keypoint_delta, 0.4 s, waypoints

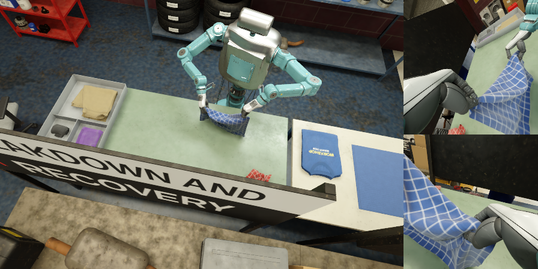R 113 1423 934, 45 87 -20, -38 -2 -93, 0, tips 16 45 121, 21 56 125, 4 50 122. L 337 1252 801, -6 100 -3, 88 7 47, 0, tips 16 -43 122, 20 -54 125, 4 -52 124. Base. Camera 1585, 4 89 46, 100 -5 0

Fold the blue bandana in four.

R487533459488506500488505500t503524486i499477489m500494497 L489539462485501493485498494t504471485i499522489m501508495 B500500500
